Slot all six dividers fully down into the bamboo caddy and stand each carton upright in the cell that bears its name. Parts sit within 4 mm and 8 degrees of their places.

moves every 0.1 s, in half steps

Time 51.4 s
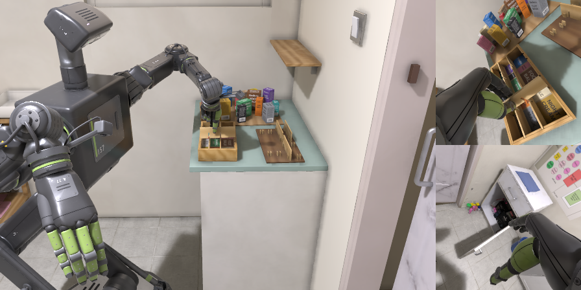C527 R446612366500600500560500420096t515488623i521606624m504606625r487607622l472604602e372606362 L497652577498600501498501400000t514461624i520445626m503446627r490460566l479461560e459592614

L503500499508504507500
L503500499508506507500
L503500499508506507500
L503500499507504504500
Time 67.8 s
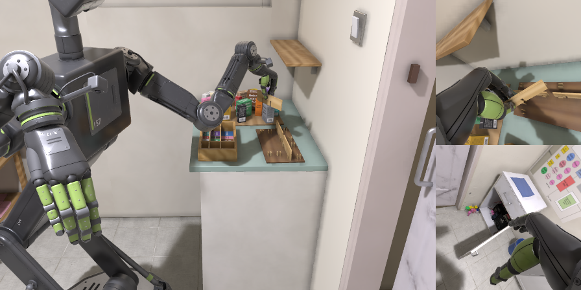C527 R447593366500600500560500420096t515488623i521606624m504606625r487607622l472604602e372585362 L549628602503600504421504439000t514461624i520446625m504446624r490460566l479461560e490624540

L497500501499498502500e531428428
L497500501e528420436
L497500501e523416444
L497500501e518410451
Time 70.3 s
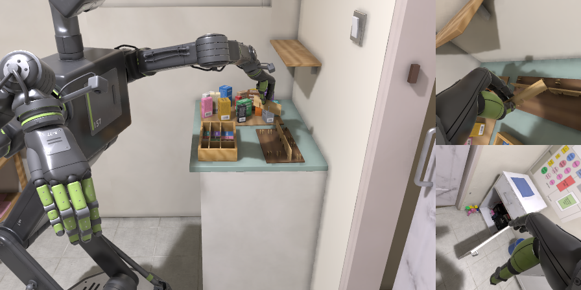C527 R447593366500600500560500420096t515488623i521606624m504606625r487607622l472604602e372586362 L545631598501600504430504428000t514461624i520446625m504446624r490460566l479461560e495564517

L433526473499466502500e475462466
L424530475499466502500e474454477
L419532477499466502500e475450485
L417530478499464502500e477452494
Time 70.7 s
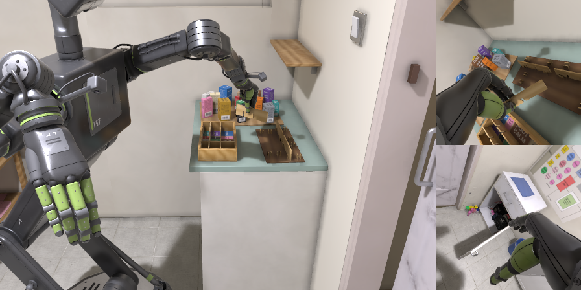C527 R446592365500600500560500420096t515488623i521606624m504606625r487607622l472604602e372586362 L528638593500600504451504413000t514461624i520446625m504446624r490460566l479461560e490555512

L417532478499464504500e479456499
L417532476499466504500e483466501
L418532479497466501500e489482496
L417532483497464501500e494502485
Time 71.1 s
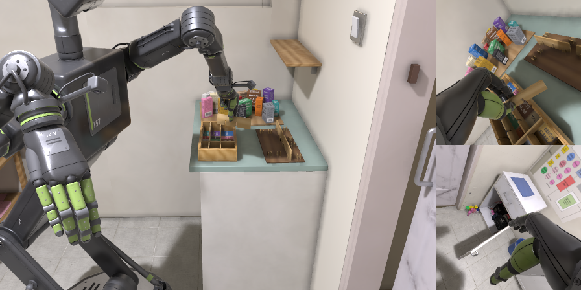C527 R446593365500600500560500420096t515488623i521606624m504606625r487607622l472604602e372586362 L511645588499600503475503403000t514461624i520446625m504446624r490460566l479461560e486547511

L420532488499464502500e498522474
L429532491499468502500e502530475
L448528499499474502500e507528485
L466520506499480502500e509522497
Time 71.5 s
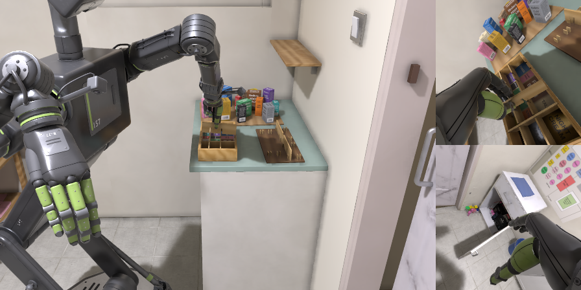C527 R446593365500600500560500420096t515488623i521606624m504606625r487607622l472604602e372586362 L498651586498600503497503400000t514461624i520446625m504446624r490460566l479461560e486551508

L483510507e505512497
Le501506498
hold
hold
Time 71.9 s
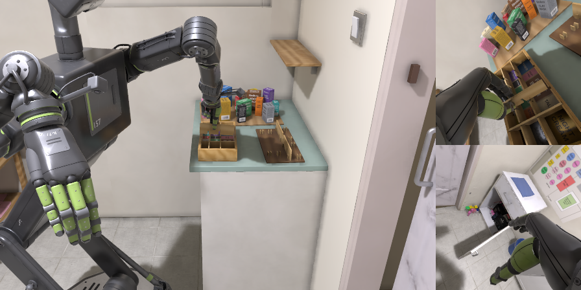C527 R446593365500600500560500420096t515488623i521606624m504606625r487607622l472604602e372586362 L497652587497600502500502400000t514461624i520446625m504446624r490460566l479461560e487553508

hold
hold
L501500504
L501502504
hold
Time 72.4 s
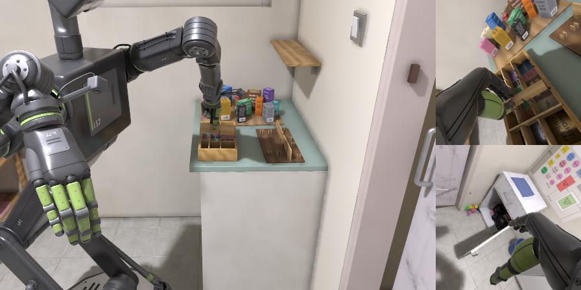C527 R446593365500600500560500420096t515488623i521606624m504606625r487607622l472604602e372586362 L497652587497600502499502400000t514461624i520446625m504446624r490460566l479461560e487553508

hold
hold
L499502502501500498500
L501506503503500497500
hold
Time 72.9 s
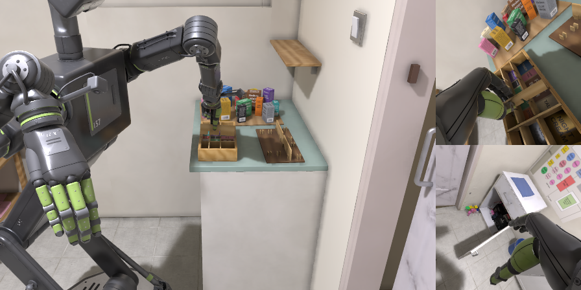C527 R446593365500600500560500420096t515488623i521606624m504606625r487607622l472604602e372586362 L497653587498600503499503400000t514461624i520446625m504446624r490460566l479461560e487553509

L499502502501502498500
L499500502
hold
L499500502
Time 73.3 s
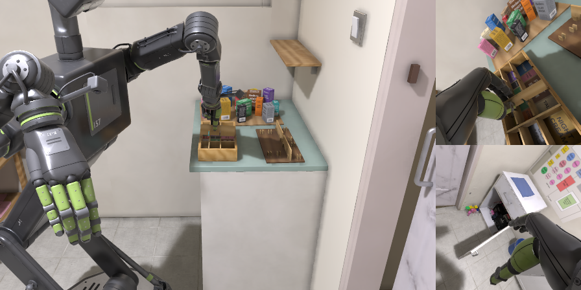C527 R446593366500600500560500420096t515488623i521606624m504606625r487607622l472604602e372586362 L497653587499600504499504400000t514461624i520446625m504446624r490460566l479461560e488551512

L499504502
L501510503
L503512503
L503512505
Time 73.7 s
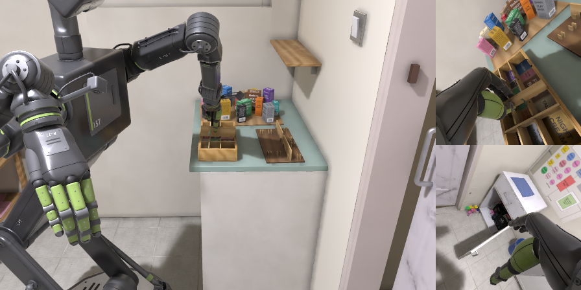C527 R446593365500600500560500420096t515488623i521606624m504606625r487607622l472604602e372586362 L498655587499600504499504400000t514461624i520446625m504446624r490460566l479461560e489551513

L501514504
L497518501499500496500e511480554
L496524501500498494500e513486555
L495530503501498492500e515514524
